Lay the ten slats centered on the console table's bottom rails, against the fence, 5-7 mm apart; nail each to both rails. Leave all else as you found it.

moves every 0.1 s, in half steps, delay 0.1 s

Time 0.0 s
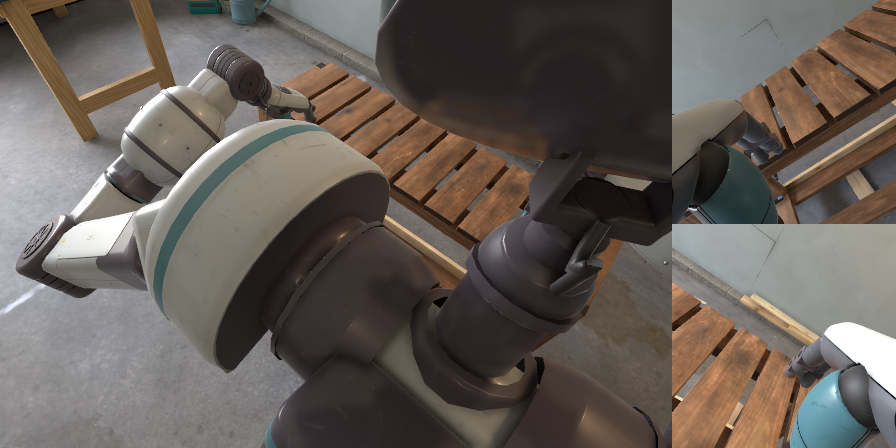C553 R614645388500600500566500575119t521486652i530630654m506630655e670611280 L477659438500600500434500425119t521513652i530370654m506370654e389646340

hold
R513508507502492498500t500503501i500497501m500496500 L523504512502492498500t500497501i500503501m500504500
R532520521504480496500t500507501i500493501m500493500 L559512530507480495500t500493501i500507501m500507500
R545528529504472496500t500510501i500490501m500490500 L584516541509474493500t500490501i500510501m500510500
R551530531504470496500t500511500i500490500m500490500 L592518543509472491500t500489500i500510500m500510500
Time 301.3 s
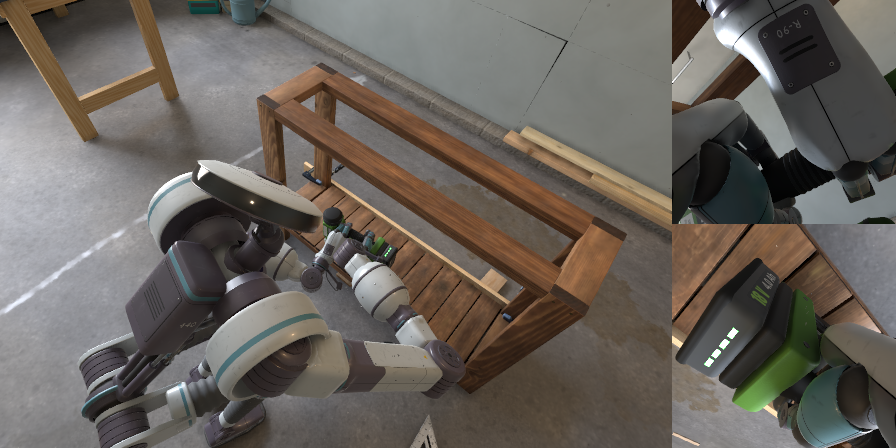C553 R548801469543508590489599497000t522568647i530579654m506571653e578755327 L525807473543540581484592463012t522462651i523415653m509445587e393788465

Re507488509 Lm500500496
R498492500e507488509 L498504502t502476492
R496490502e505488511 L496498502m500500497
R492484503e505488515 L491488505m500500497
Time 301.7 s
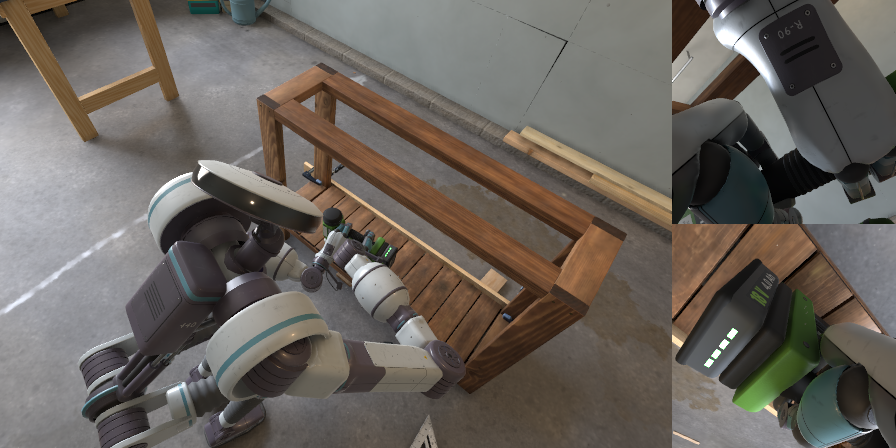C553 R548800469543507590489599497000t522568647i530579654m506571653e578755327 L525807473543540581484592463012t522462652i523416653m508444583e393788465

R487476507e506486523 L487478509t502478493i503519495m500500497
R483468512e505486529 L483468512t502476492i503520495m500500497
R478460514e505484533 L478458514t501474491i503520494
R471464525496498500500e502486538 L472458521502496498500
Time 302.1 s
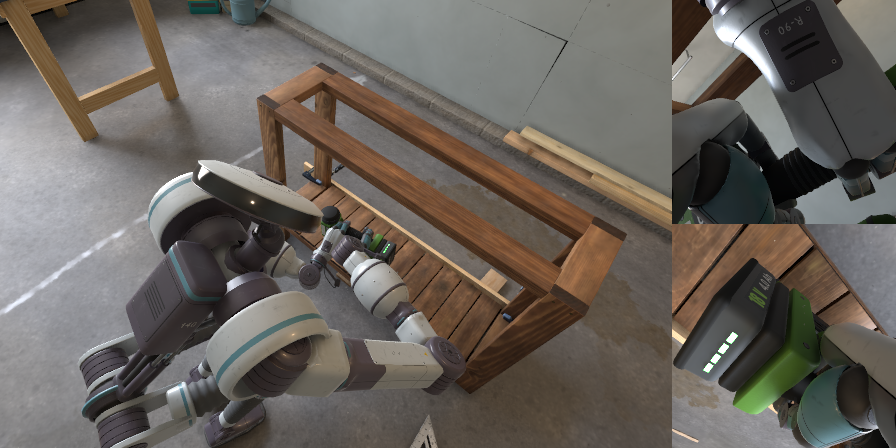C553 R546797471543508590489599496000t521568647i530579654m506571653e578753330 L522804475543541581484591463013t524465652i523420653m509444580e390786468

R459476544498492500500e495490554 L460470534502492498500i503518494
R452490555498488502500e490492561 L450476541502488500500
R450494561496486502500e485494565 L447482545502486500500
R450492561496486502500e485490565 L449482545502486500500
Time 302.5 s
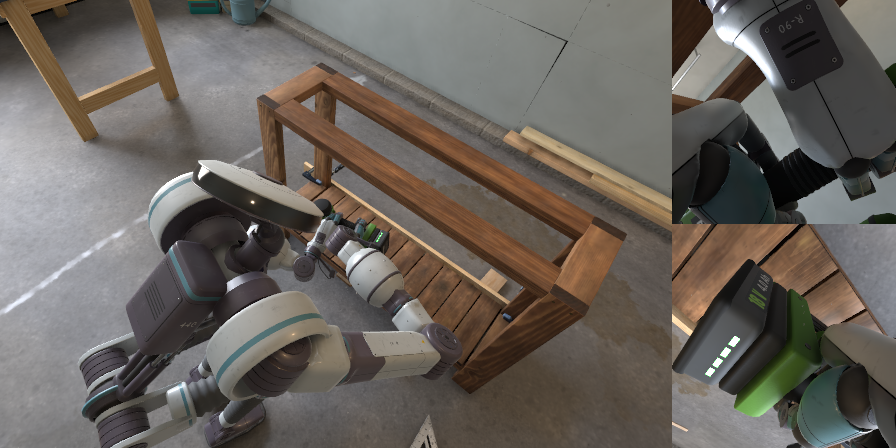C553 R538793479538508592490599496000t521568647i530578654m506571653e577752340 L514799483539540583486591462014t525467653i524422653m509444579e384781471

R450492559498486502500e483488565 L449486545500486500500
R466500543498490500500e487492545 L467494533500488500500
R493518513496496500500e495500514 L495512508502494500500
R513528491e503504490 L515522489
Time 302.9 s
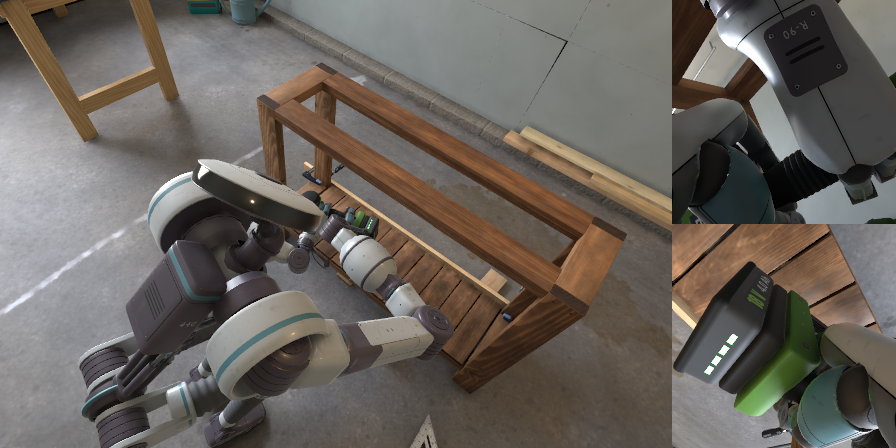C553 R528792491529507595490599495000t522568647i530578654m506571653e573752351 L504798492531541586490591461014t523467653i524422653m509444579e378776474

R520524486e506502482 L522520486
R517516490e505500486 L517512488
R513510491e505498490 L513510489
R509508493e506494497 L509508491
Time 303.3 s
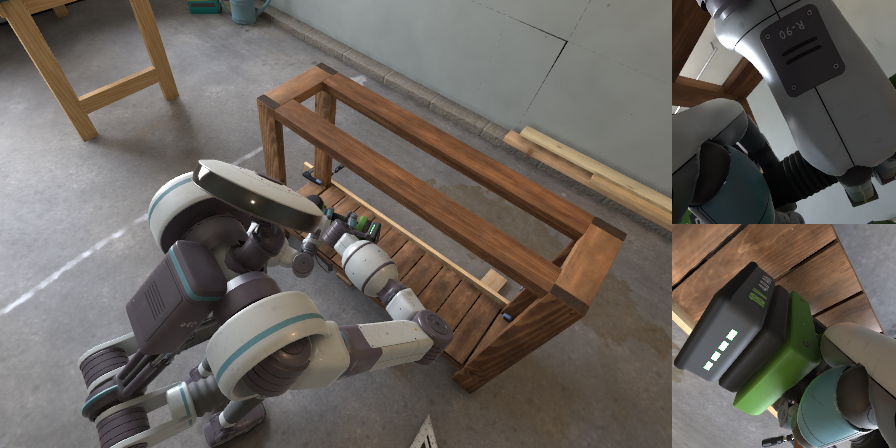C553 R531799490528508596490599495000t522568647i530578654m506571653e573754348 L507804491530540587491592461013t523467653i524423652m509444579e383780471

R504500496e506492501 L505504494
Re504492504
Re503490506
Re505488509
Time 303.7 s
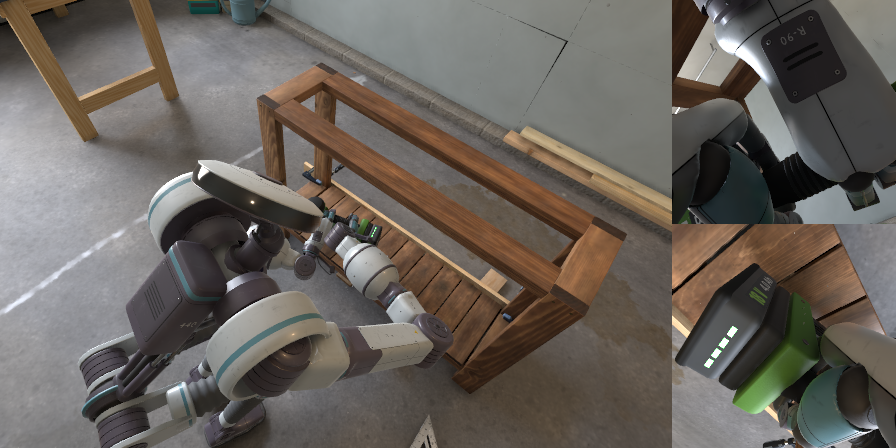C553 R532801489528507596489599496000t522568647i530579654m506571653e573755346 L509806490530540587490592462013t521466652i524423652m508443579e384782470

Re505488509
Re505488509
Re505488509 L500504502t502486497i501509498
R500492502e505488511 L500506504t500501500i500501500
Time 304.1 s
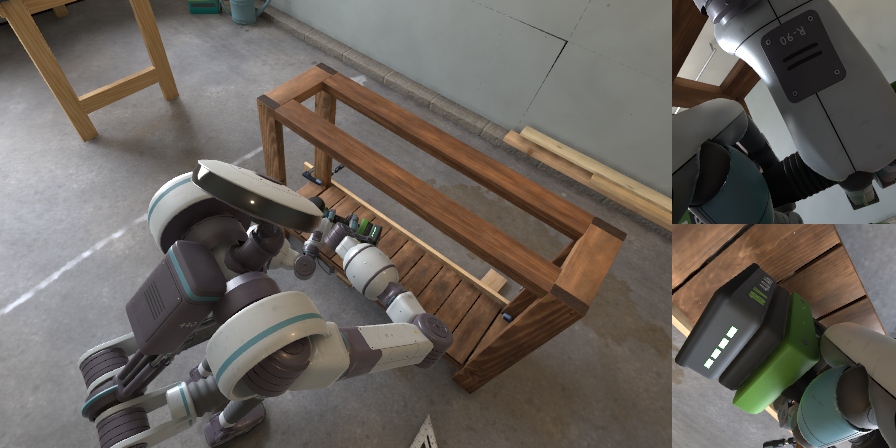C553 R532801489529507596489599496000t522568647i530579654m506571653e573755346 L509806490530540587490592462013t521466652i524422653m508443579e384782470

R499490506e505488513 L498506504i500499500
R499490508e505486515 L497504506
R499490508e504484517 L497506508t500498499
R499492508e504484517 L497508508t500498499i500501499
